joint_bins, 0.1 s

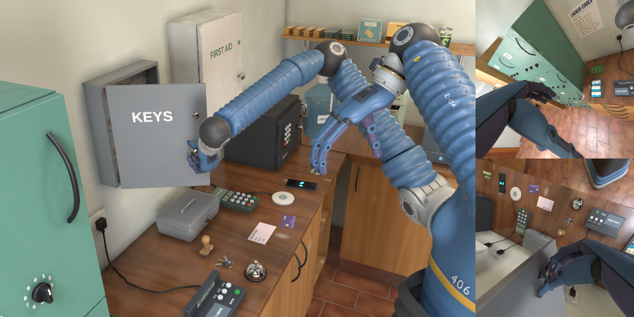R joints -18 134 17 107 -88 89 99, 617 -627 474, 27 -93 -24, -24 18 -95, 31, tips 14 13 146, 24 59 142, 6 60 143, -10 54 138. L joints 126 18 -64 104 96 -115 87, 434 -68 695, 0 0 -100, -100 0 0, 116, tips 15 27 139, 23 -111 142, 6 -111 142, -11 -111 137. Torso joints 476. Camera 883 561 1092, -29 -83 -47, -94 33 -1

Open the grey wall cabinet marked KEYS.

116 132 139 121 132 138 139 30 128 128 128 128 128 128 128 128 128 128 128 128 128 128 128 128 128 128 128 255 128 128 128 128 128 128 128 128 128 128 128 128 128
